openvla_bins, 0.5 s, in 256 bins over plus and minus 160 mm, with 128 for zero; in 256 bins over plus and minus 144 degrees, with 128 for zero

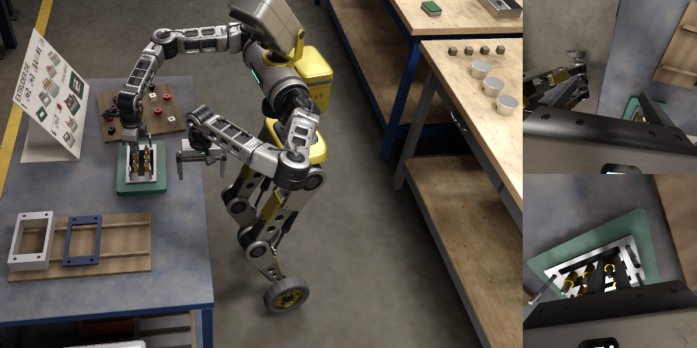R -425 -78 1839, -6 71 71, 3 -70 71, 16. L -174 0 1599, -6 71 71, -99 6 -14, 110. Base. Camera 1320, 6 -71 -71

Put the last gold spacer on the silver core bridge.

128 128 128 128 128 128 65 128 128 128 128 128 128 254 128 128 128
